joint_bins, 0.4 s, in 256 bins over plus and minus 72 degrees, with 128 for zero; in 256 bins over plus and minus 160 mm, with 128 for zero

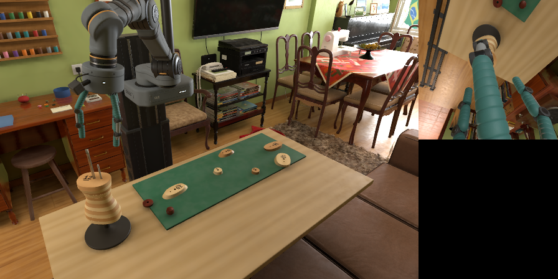R joints -2 48 36 63 -37 92 126, 499 -349 1161, -7 -16 -99, 29 94 -17, 101. Torso joints 865. Base. Camera 1224 -502 1526, -71 51 -49, 58 81 -1

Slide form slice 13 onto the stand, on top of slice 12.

103 139 120 158 138 104 117 195 128 128 128 128
